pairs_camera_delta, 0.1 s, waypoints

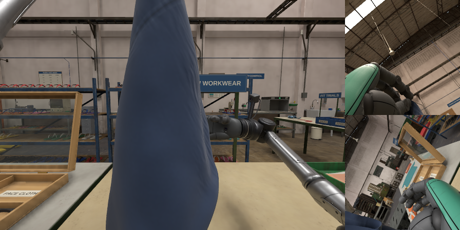R 79 11 399, -68 -13 -72, -73 2 68, 58, tips 15 10 125, 21 83 125, 4 83 126, -12 83 122, -28 86 109. L -30 -330 222, 97 19 -12, -18 98 13, 0, tips 18 -46 122, 26 -56 126, 4 -51 124, -12 -48 122, -27 -50 109. Base. Head 0 -14. Camera 363, 0 -100 -10

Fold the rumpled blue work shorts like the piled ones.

R: position x=-12 y=+1 z=-2 rotation rx=-2.4 ry=-3.6 rz=+0.8 grip=+2 thumb thumb_x=+0 thumb_y=+0 thumb_z=+0 index index_x=+0 index_y=+0 index_z=+0 middle middle_x=+0 middle_y=-1 middle_z=+0 ring ring_x=+0 ring_y=+2 ring_z=+0 little little_x=+0 little_y=+1 little_z=+0 | L: position x=+0 y=-1 z=-1 rotation rx=+0.0 ry=-0.3 rz=+0.0 thumb thumb_x=+1 thumb_y=-25 thumb_z=-13 index index_x=-6 index_y=+19 index_z=-9 middle middle_x=+1 middle_y=+5 middle_z=-3 ring ring_x=+0 ring_y=-1 ring_z=+0 little little_x=+0 little_y=-1 little_z=+0 | base forward=+0 left=+0 turn_left=+0.0 | head pan=+0.0 tilt=+0.1
